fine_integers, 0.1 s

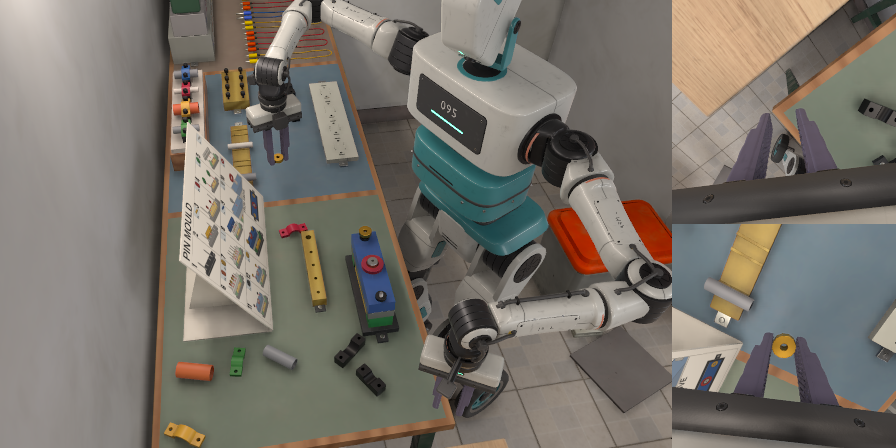R 372 -359 87, 0 -1 -100, -99 11 0, 28. L 472 414 89, 0 0 -100, 57 -82 0, 31. Base. Camera 933 717 1110, -39 -56 -73, -82 57 0
37221,-35885,8736,20963,-23326,121,2824,47175,41402,8872,29951,9414,10,3138,0,0,0

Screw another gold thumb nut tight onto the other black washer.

38306,-31175,9736,22686,-21757,-38,47,47169,41401,8841,29943,9419,-16,3138,5,-6,-2
